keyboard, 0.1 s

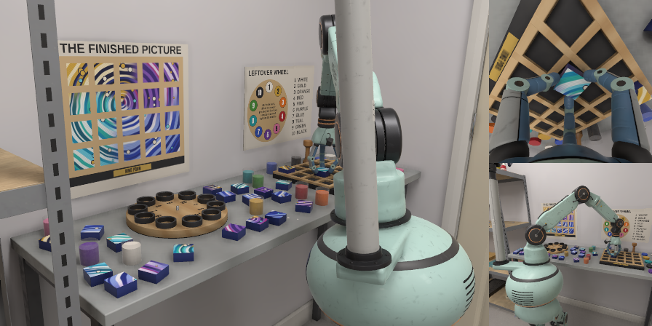R 285 399 1478, -1 100 -1, -85 0 52, 42, tips 0 -27 144, 28 15 146, -27 12 145. Base. Camera 1297, 1 25 97, 100 -2 0

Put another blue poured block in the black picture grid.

> f1 z2 thumb 0 -2 1 index 5 2 1 middle -5 2 1
